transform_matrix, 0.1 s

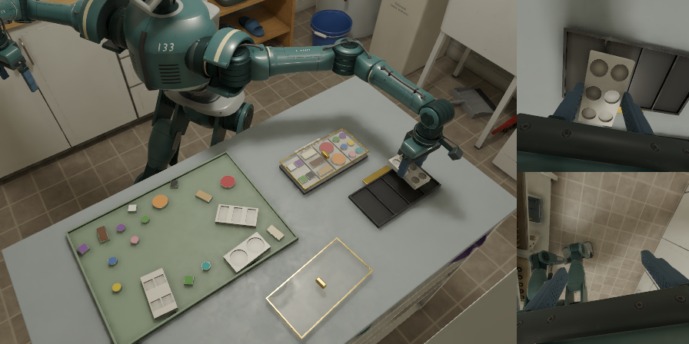R 310 -367 170, 0 0 -100, 0 -100 0, 110. L -5 751 64, 1 -1 -100, 86 -50 1, 55. Base. Camera 812 702 958, -54 -28 -79, -47 88 0
right matrix: 1.000 0.000 0.000 0.310 0.000 -1.000 0.000 -0.367 0.000 0.000 -1.000 0.170; gripper: 0.110
left matrix: 0.503 0.864 0.010 -0.005 0.864 -0.503 -0.008 0.751 -0.002 0.013 -1.000 0.064; gripper: 0.055
base: 0.000 0.000 0.000

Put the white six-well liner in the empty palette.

left matrix: 0.473 0.881 0.006 -0.024 0.881 -0.473 0.001 0.774 0.004 0.005 -1.000 0.048; gripper: 0.047
